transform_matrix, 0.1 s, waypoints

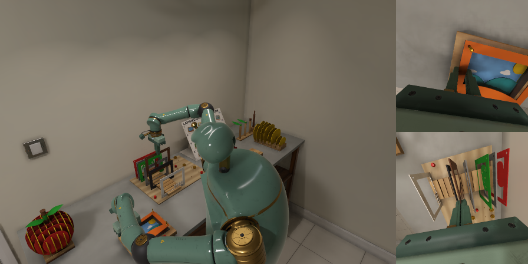R 359 -568 225, 2 -2 -100, 61 -79 3, 0. L 487 -116 48, -1 0 -100, -80 -60 1, 17. Base. Camera 258 685 952, -10 -89 -44, -99 13 -2
right matrix: 0.794 0.607 0.020 0.359 0.607 -0.794 -0.022 -0.568 0.002 0.030 -1.000 0.225; gripper: 0.000
left matrix: 0.597 -0.802 -0.006 0.487 -0.802 -0.597 -0.003 -0.116 -0.001 0.006 -1.000 0.048; gripper: 0.017
base: 0.000 0.000 0.000

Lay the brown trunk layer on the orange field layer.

right matrix: 0.789 0.614 0.018 0.360 0.614 -0.789 -0.021 -0.558 0.001 0.028 -1.000 0.295
left matrix: 0.597 -0.802 0.004 0.487 -0.802 -0.597 -0.004 -0.116 0.005 -0.001 -1.000 0.044; gripper: 0.028
base: 0.000 0.000 0.001
